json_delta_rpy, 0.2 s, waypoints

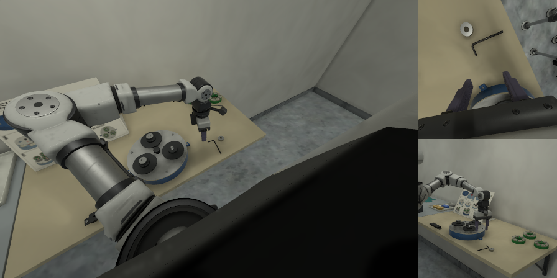R 616 -204 113, 0 1 -100, -96 26 1, 60. Base. Camera 236 -35 602, 54 -29 -79, -47 -88 0

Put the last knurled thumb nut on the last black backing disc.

{"arm": {"position": {"x": -0.1, "y": -46.8, "z": -12.3}, "rotation": {"roll": -0.6, "pitch": -0.3, "yaw": 19.5}}, "base": {"forward": 0.1, "left": -0.2, "turn_left": 0.0}}
